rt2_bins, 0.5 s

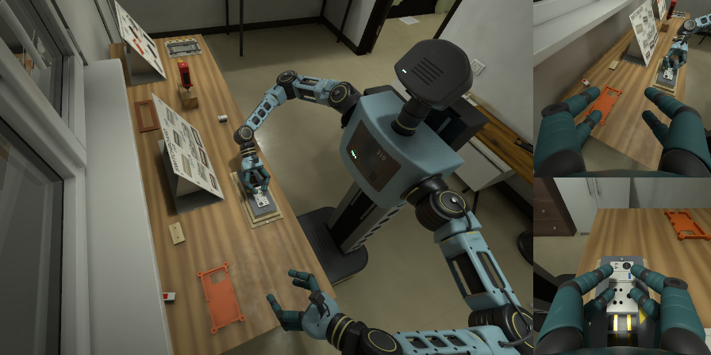R 414 -144 90, 0 85 -53, 100 0 0, 21, tips 19 -19 131, 19 19 131, -19 19 130, -19 -18 130. L 520 258 303, 35 -77 -53, -91 -42 0, 58, tips 19 37 131, 19 -37 131, -19 -37 131, -19 37 131. Base. Camera 658 336 933, -28 -51 -81, -92 38 9

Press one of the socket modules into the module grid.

0 147 117 175 128 129 109 125 128 114 128 128 142 128 128 144 128 128 113 128 129 127 128 128 128 128 123 128 128 128 128 128 128 128 128 128 128 128 128 128 128 128
